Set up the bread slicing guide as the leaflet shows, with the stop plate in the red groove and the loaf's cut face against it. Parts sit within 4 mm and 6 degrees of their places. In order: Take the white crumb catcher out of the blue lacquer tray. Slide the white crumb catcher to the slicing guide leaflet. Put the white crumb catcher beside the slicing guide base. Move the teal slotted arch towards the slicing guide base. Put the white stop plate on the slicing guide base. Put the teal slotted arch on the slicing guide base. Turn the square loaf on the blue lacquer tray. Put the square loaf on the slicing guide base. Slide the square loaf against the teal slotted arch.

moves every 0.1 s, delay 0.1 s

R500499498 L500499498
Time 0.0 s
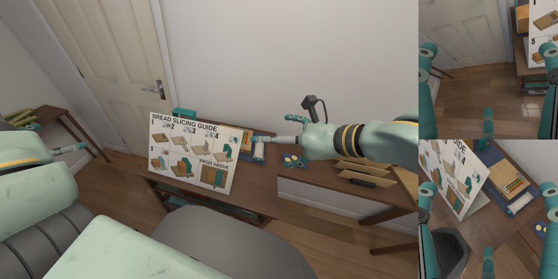C545 R554570320464567565593528523142t500418647i571541647m429541647e638545255 L389577317508553585599484501142t500582647i571459647m429459647e408493306 E520546

R500496498 L500496498
R500490498e500492500 L500489499e502491501
R501480499e500483500 L501480499e502481501
R501471499e500474500 L501471499e503473501
R501468499e500471500 L501468498e505470501
R500471498e500474500 L500470498e504473501
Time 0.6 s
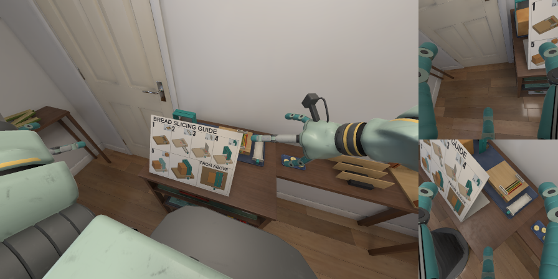C545 R554569320464567565593528523142t500418647i571541647m429541647e638545255 L389576317508553585599484501142t500582647i571459647m429459647e409493306 E520546

R500474499e500477500 L500474498e502475501
R500478499e500479500 L500477499e500478502
R500482499e501481500 L500482499e496481502
R501489498 L500489499e496489503
R501496498
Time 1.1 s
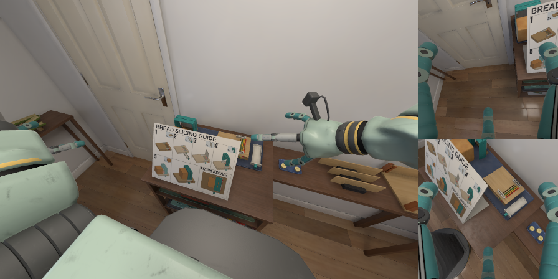C545 R553569320464567565593528523142t500418647i571541647m429541647e638544255 L389575317508553585599484501142t500582647i571459647m429459647e409492306 E520546

hold
L501499498
hold
hold
hold
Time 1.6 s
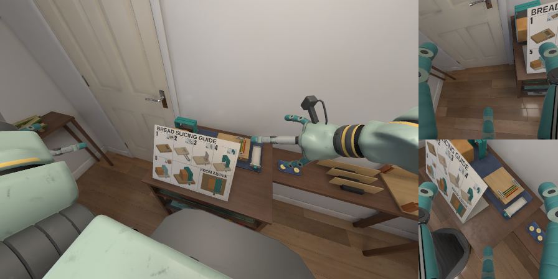C545 R554570320464567565593528523142t500418647i571541647m429541647e638545255 L389577317508553584599484501142t500582647i571459647m429459647e408494306 E520546

B499501497
B498502492
B496504485
B494505478
B493507471
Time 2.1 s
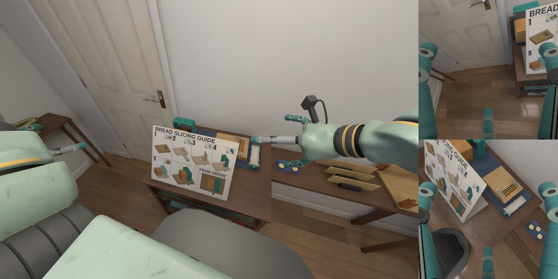C545 R554570320464567565593528523142t500418647i571541647m429541647e638545254 L389577317508553584599484501142t500582647i571459647m429459647e408493306 E520546

B491508465
B490510459
B488512453
B487514447
B485515441
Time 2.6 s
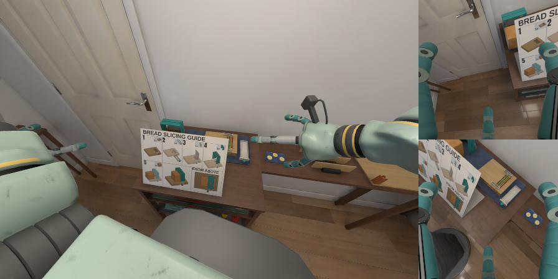C545 R554570320464567565593528523142t500418647i571541647m429541647e638545255 L389577317508553585599484501142t500582647i571459647m429459647e408493306 E520546

B485516436
B484517432
B482518428
B481519424
B481520420
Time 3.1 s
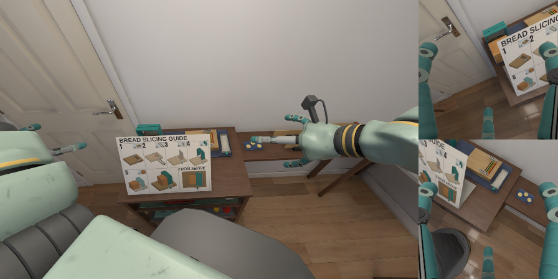C545 R554570320464567565593528523142t500418647i571541647m429541647e638545255 L389577317508553584599484501142t500582647i571459647m429459647e408493306 E520546

B480521417
B479522415
B479523413
B479523412
B479523411
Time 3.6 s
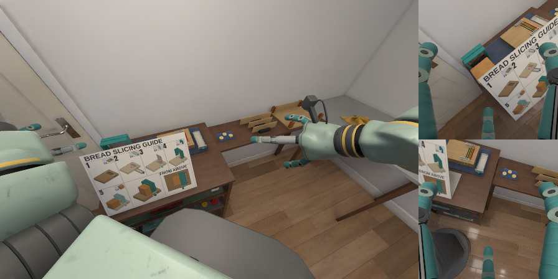C545 R554570320464567565593528523142t500418647i571541647m429541647e637545250 L389577317508553585599484501142t500582647i571459647m429459647e409493309 E520546

B479523411
B479523411
B479522412
B479522413
B479522414
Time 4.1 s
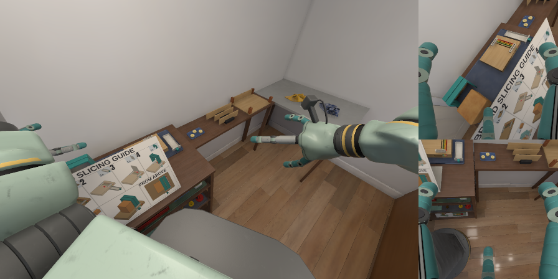C545 R554570320464567565593528523142t500418647i571541647m429541647e638545250 L389577317508553584599484501142t500582647i571459647m429459647e409493309 E520546

B480522416
B481521420
B481519423
B482518427
B483517431
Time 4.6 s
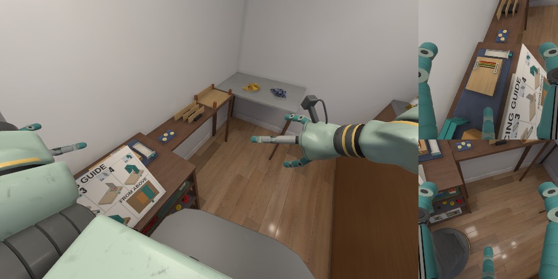C545 R554570320464567565593528523142t500418647i571541647m429541647e638545255 L389577317508553584599484501142t500582647i571459647m429459647e408493307 E520546

B484517436
B485515440
B487514445
B488512451
B490511458
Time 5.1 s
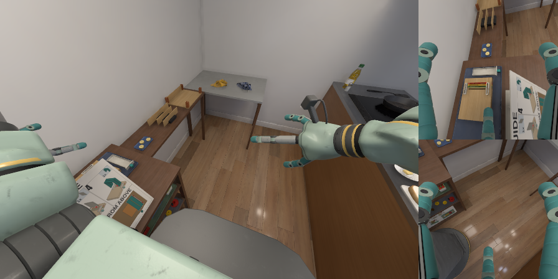C545 R554570320464567565593528523142t500418647i571541647m429541647e638545255 L389577317508553585599484501142t500582647i571459647m429459647e408493307 E520546

B491509464
B492507470
B494505476
B496504483
B497503490
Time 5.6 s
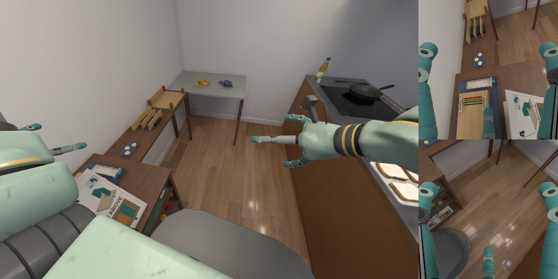C545 R554570320464567565593528523142t500418647i571541647m429541647e638545255 L389577317508553584599484501142t500582647i571459647m429459647e409493306 E520546

hold
hold
hold
hold
hold
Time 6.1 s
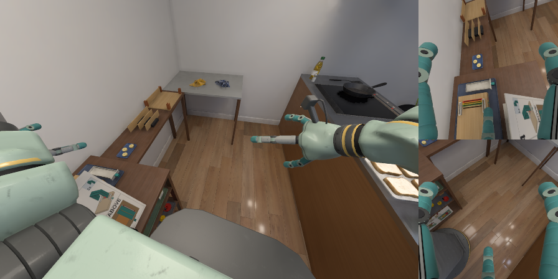C545 R554570320464567565593528523142t500418647i571541647m429541647e638545255 L389577317508553584599484501142t500582647i571459647m429459647e408493306 E520546

hold
E511499
E535497
E569494
E603491
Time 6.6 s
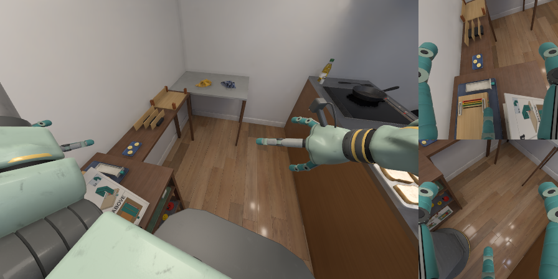C545 R560570316468567567594528516142t500418647i571541647m429541647e640545245 L395577325514553584599484494142t500582647i571459647m429459647e414494313 E524545

E629488
E643487
E643487
E629489
E603491
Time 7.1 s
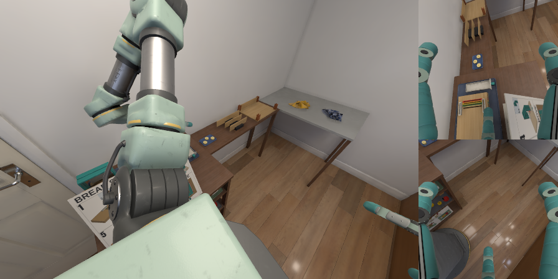C541 R602572261517567572584528454142t500418647i571541647m429541647e620547156 L478578370563553557573484434142t500582647i571459647m429459647e485495350 E563542

E566494
hold
hold
hold
hold
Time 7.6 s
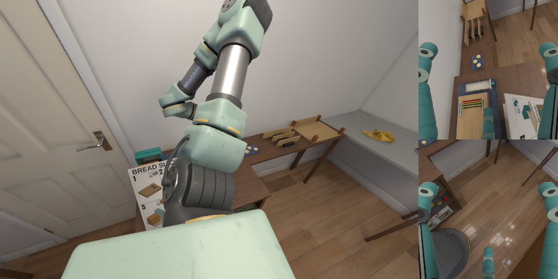C540 R607572231537567564567528432142t500418647i571541647m429541647e594547125 L521579371577553537551484416142t500582647i571459647m429459647e521495349 E580540

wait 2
L500503503500500502500t500497500i498501500m502501500
L501508508499501505500t500489500i490506500m510506500
L503518517498502509500t500488500i490506500m510506500
L506527524497503513500t500490500i491505500m509505500
L508536529497503517500t500493500i491505500m509505500
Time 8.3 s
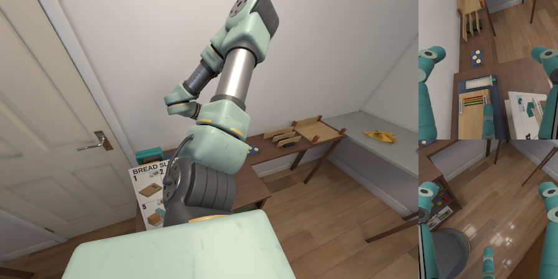C540 R607572231538567564567528431142t500418647i571541647m429541647e594547125 L522584376573559534550486415125t500571647i561465647m439465647e526498350 E580540

L510541530498503519500t500495500i490506500m510506500
L512544526498502520500t500495500i491505500m509505500
L514546522499502521500t500494500i490505500m510505500
L515547517499501521500t500493500i490506500m510506500
L516547513500502521500t500492500i490506500m510506500
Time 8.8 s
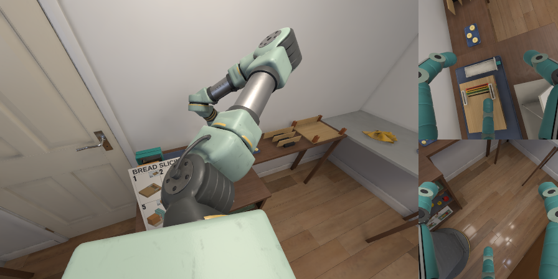C540 R607572231537567564567528431142t500418647i571541647m429541647e594547125 L526602387556578529549497413101t500562647i549471647m451472647e545514350 E580540

L517548510499502521500t500492500i490506500m510506500e551554477
L518550508499502521500t500492500i490506500m510506500
L519552507497502521500t500492500i489506500m511506500
L519553506496503520500t500491500i489506500m511506500
L518553506493504519500t500488500i489506500m511506500
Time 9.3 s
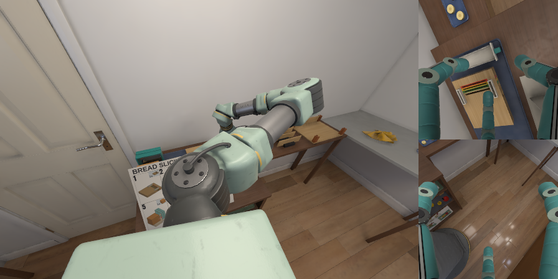C540 R607572231538567564567528431142t500418647i571541647m429541647e594547125 L534626393528593525545510411069t500549647i534480647m466480647e566538341 E580540

L517552506490505517500t500488500i495503500m505503500
L514548505488505514500t500487500i495503500m505503500
L511543504487504511500t500487500
L506532502489503507500t500492498i488507496m512507496
L503521501492502504500t500497500i499501500m501501500
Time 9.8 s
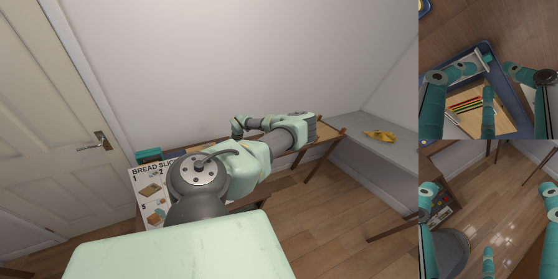C540 R607572231537567564567528431142t500418647i571541647m429541647e593547125 L541652395502600506535505407038t500529647i523487647m477487647e570560337 E580540

L501510500496502502500t500499500i502499500m498499500
hold
Lt500499500
hold
hold
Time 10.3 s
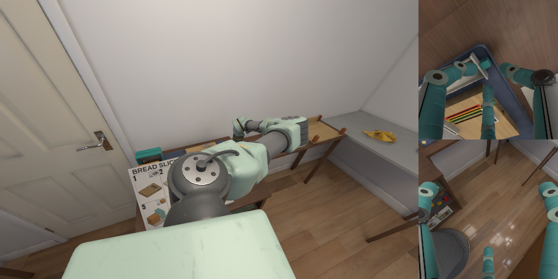C540 R607572230537567564567528431142t500418647i571541647m429541647e593547125 L542657395500600500533500406036t500526647i522487646m478487646e568565339 E580540

L499498499
hold
L499497499
L498496498
hold
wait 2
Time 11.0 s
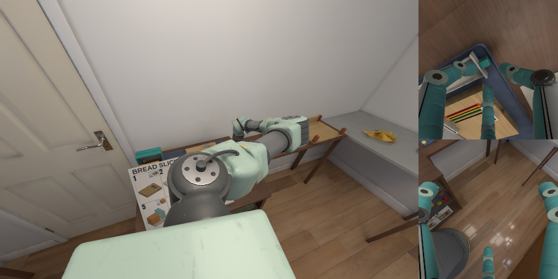C540 R607572231537567564567528431142t500418647i571541647m429541647e593547125 L542656395500600500533500406036t500526647i523487646m477487646e568564339 E580540

L501504497
L502509495499500499500
L502516495
L500519497
L499520498
L499518498
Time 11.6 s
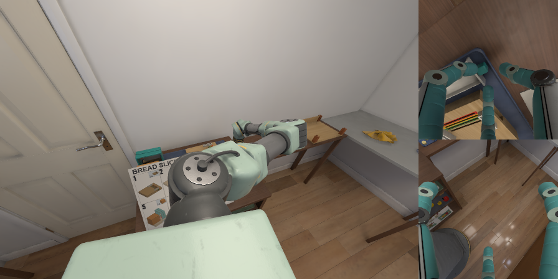C540 R607572231537567564567528431142t500418647i571541647m429541647e593547125 L542660394500600499533499406036t500526647i523487646m477487646e567568339 E580540

L499515499
L500512499
L500507499
hold
hold
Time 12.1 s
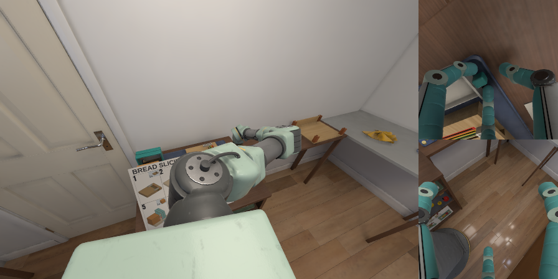C540 R607572231537567564567528431142t500418647i571541647m429541647e593547125 L543669394500600499533499406036t500526647i523487646m477487646e566574339 E580540

Lt500496500i497502500m503502500
Lt500495500i496502500m504502500
Lt500495500i496502500m504502500
L499498499t500495500i496502500m504502500
Lt500495500i496502500m504502500
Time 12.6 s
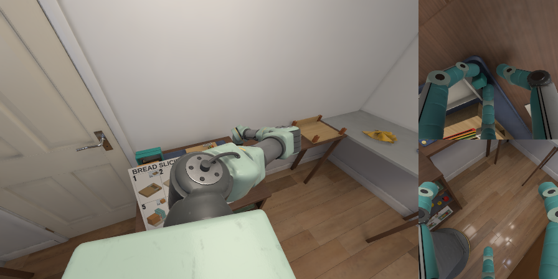C540 R607572231537567564567528431142t500418647i571541647m429541647e593547125 L543669394501600499533499406028t500522647i519489646m481489646e566574339 E580540

Lt500495500i496503500m504503500
Lt500495500i496503500m504503500
Lt500495500i496503500m504503500
Lt500495500i499500500m501500500
Lt500495500i500499500m500499500
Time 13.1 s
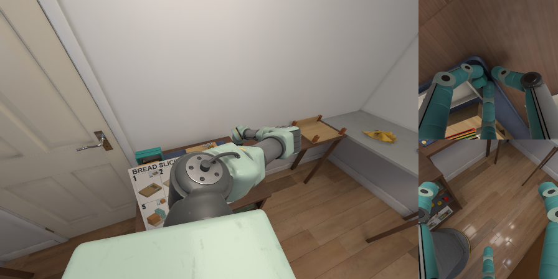C540 R607572231537567564567528431142t500418647i571541647m429541647e593547125 L543669394501600499533499406015t500514647i515492647m485492647e566574339 E580540

Lt500495500
Lt500495500
Li498501499m502501499
Lt500494496i489506494m511506494
Lt500485489i476513485m524513485
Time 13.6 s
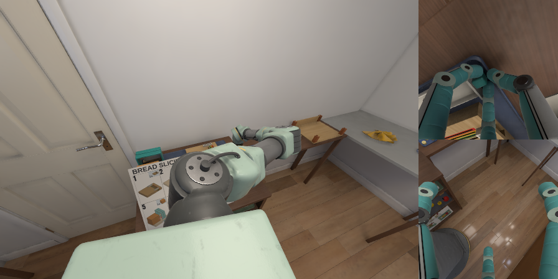C540 R607572231537567564567528431142t500418647i571541647m429541647e593547125 L543669394501600499533499406011t500506647i515492647m485492647e566574339 E580540

Lt500477482i466518473m534518473
L499497499t500477482i465518470m535518470
L499494499t500478483i465517471
L499489499m535516471
L499484499
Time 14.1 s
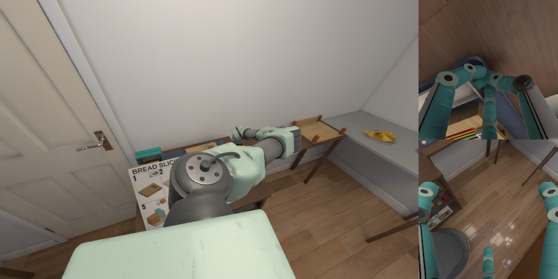C540 R607572231537567564567528431142t500418647i571541647m429541647e593547125 L542668394500600500533499406003t500502643i513496645m487496645e566573339 E580540

L499480499
L499480499
L499483499
hold
hold
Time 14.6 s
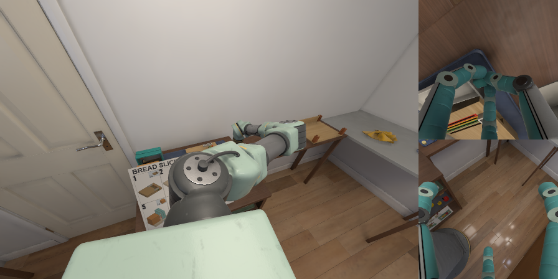C540 R607572231537567564567528431142t500418647i571541647m429541647e593547125 L542661394501600500533499406003t500502643i513496645m487496645e567568338 E580540

L499498499
Lt500479484i465515471
hold
L499497498
L501494495501499500500
L503489490
L509486479502498501500
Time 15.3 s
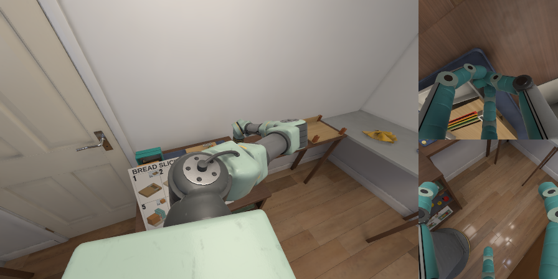C540 R607572231537567564567528431142t500418647i571541647m429541647e593547125 L543660393501600500533499406003t500502643i513496645m487496645e568567338 E580540

L514485467502498501500
L519488455503498502500m536515470
L520491449503498502500
L520497445503497502500
L518502445503497501500
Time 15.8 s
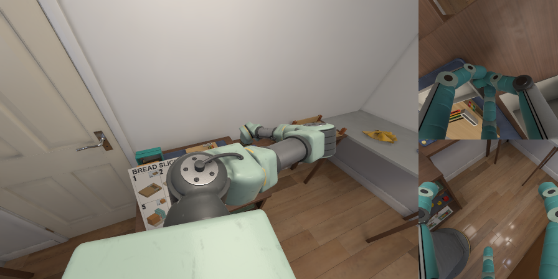C540 R607572230537567564567528431142t500418647i571541647m429541647e593547125 L548655381499600503536503407002t500501643i513496645m487496645e579562323 E580540

L516510445503497501500t500480485i464515470
L513516447503497502500
L510522452503497502500
L507524460503497501500
L504521472502497500500
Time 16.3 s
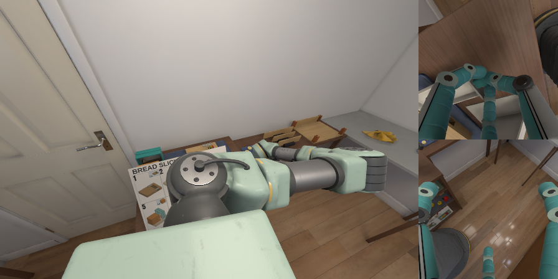C540 R607572231537567564567528431142t500418647i571541647m429541647e593547125 L557660355496600508541509409002t500501643i513496645m487496645e587563298 E580540

L502516484501498500500
L500509494
hold
hold
hold
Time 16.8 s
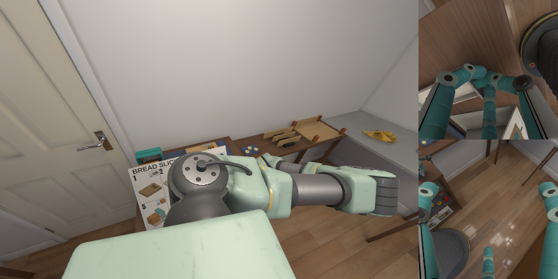C540 R607572231537567564567528431142t500418647i571541647m429541647e593547125 L558667347495599510543511410002t500501643i513496645m487496645e587568291 E580540

hold
Lt500481486i464514469m536515469
hold
L500499501
hold
L499499501
hold
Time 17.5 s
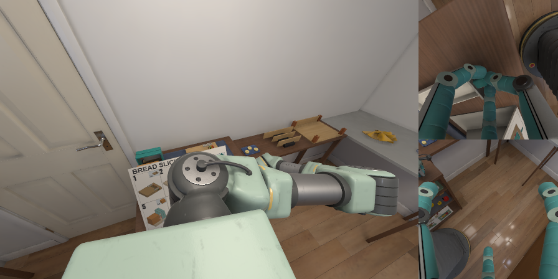C540 R607572231537567564567528431142t500418647i571541647m429541647e593547125 L558667347495599510543511410002t500502643i512496645m487496645e587568291 E580540

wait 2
L498503500
L497507500500501500500
L497510500t500482487i463514469m537514469
L498509500t500486490i471513478m529513478
Lt500495497i489504494m511504494
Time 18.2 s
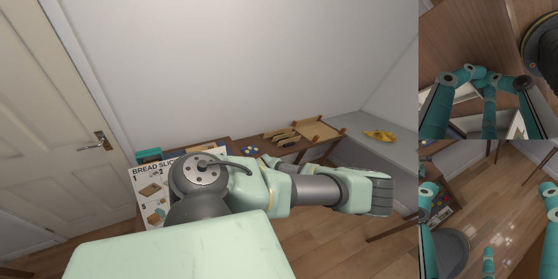C540 R607572231537567564567528431142t500418647i571541647m429541647e593547125 L558669347495599510542511410002t500502643i512496645m487496645e587570291 E580540

L499502500t500501500i500499500m499500500
Lt500502500i501499500m499499500
Lt500503500i502498500m498499500
Lt500504500i503498500m497498500
Lt500514502i507494501m493494501
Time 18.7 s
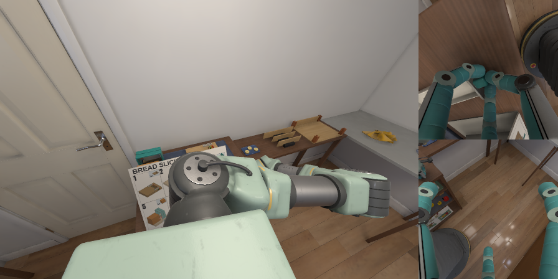C540 R607572231537567564567528431142t500418647i571541647m429541647e593547125 L558671348495599510542511410007t500504643i515495645m485495646e587571292 E580540

Lt500514503i506494501m493493501
Lt500512502i506494501m494493501
Lt500511503i501498501m499497501
Lt500510503i498501500
Lt500510503i497501500
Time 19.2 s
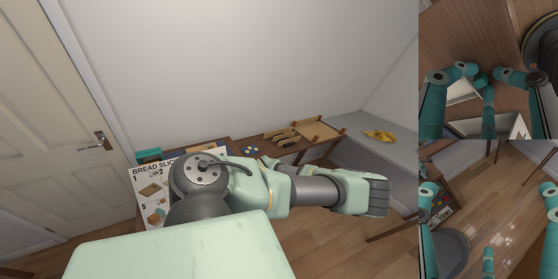C540 R607572231537567564567528431142t500418647i571541647m429541647e593547125 L558671348495599510542511410029t500517644i522488646m478487647e587571291 E580540

Lt500510503
hold
Lt500509503
hold
L499500498t500509503
L500494498t500509504
L500486497499500500500t500515503i505497500m495498499
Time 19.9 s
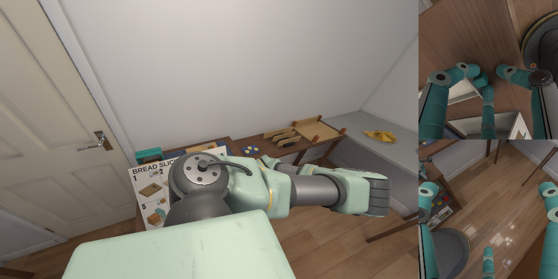C540 R607572231537567564567528431142t500418647i571541647m429541647e594547125 L558670348495599510542511410030t500522646i519489646m479487647e587571292 E580540

L500478498499500499500t500522501i512493500m488493500
L499472500498500499500t500518498i519489500m482490500
L496469508493500496500t500511498i517490500m485491500
L493468518487500494500t500503499
L487471530483500492500
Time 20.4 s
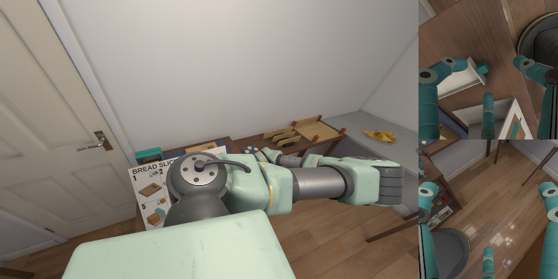C540 R607572231537567564567529431142t500418647i571541647m429541647e593547126 L558660349498600505542505410074t500548647i537478647m462478647e588563294 E580540

L483477537480500491500
L480490540480500491500
L479502538481499491500
L484511526486500493500
L490513513491500495500
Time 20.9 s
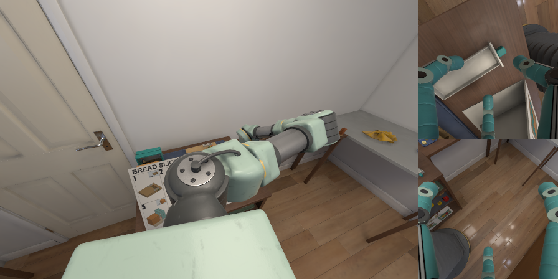C540 R607572230537567564567528431142t500418647i571541647m429541647e593547124 L551654363512596475541473413078t500547647i540476646m459476647e576554328 E580540

L497509502
L499503499498500499500
hold
hold
hold
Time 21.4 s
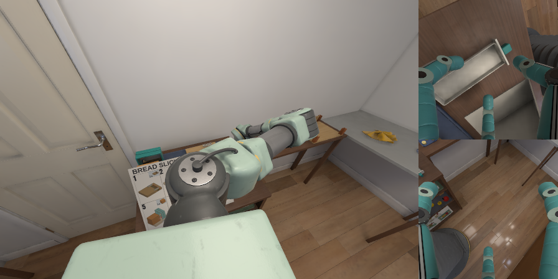C540 R607572231537567564567528431142t500418647i571541647m429541647e593547125 L550657365515594469540466415078t500547647i540476646m459476647e570558338 E580540

L499504499
L500509497
L501515495
L501518494
L501519494501501500500
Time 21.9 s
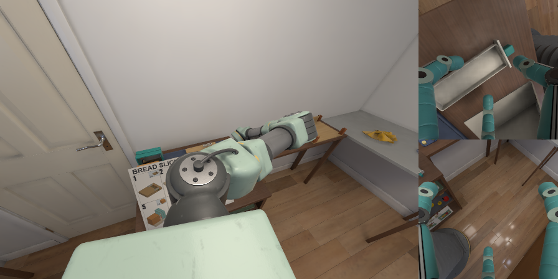C540 R607572231537567564567528431142t500418647i571541647m429541647e594547125 L550662364515594469540466415078t500547647i540476646m459476647e570560337 E580540

L501518495
L502514495
L501510495500500500500
L500505497
hold
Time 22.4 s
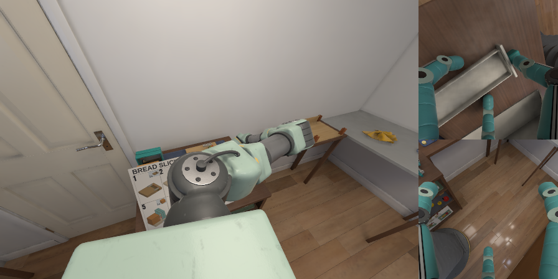C540 R607572231537567564567528431142t500418647i571541647m429541647e593547125 L551669363514594470539466414077t500547647i540477646m459477646e570567336 E580540

Lt500491499i493504500m507504500
Lt500488499i490506500m510506500
Lt500488500i490506500m510506500
Lt500489500i490505500m510505500
Lt500497499i495502499m505502499
